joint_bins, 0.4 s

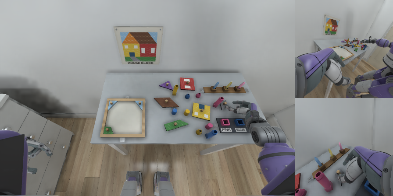R joints -14 32 15 99 17 -22 83, 392 -432 42, 65 37 -67, 50 -87 0, 21, tips 15 22 124, 15 73 125, 6 44 74, -10 40 66. L joints -48 51 39 100 127 -79 -47, 129 354 140, -38 -66 -64, -87 49 1, 27, tips 15 -18 125, 15 -75 126, 7 -44 74, -10 -40 66. Torso joints 513. Base. Head 0 59. Camera 102 0 592, 52 0 -86, 0 -100 0

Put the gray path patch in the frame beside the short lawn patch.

142 121 120 115 122 130 124 38 128 130 128 128 124 128 128 128 128 128 128 128 128 128 128 128 128 128 128 70 128 128 128 128 128 128 128 128 128 128 128 128 128 128 128 128 128 128
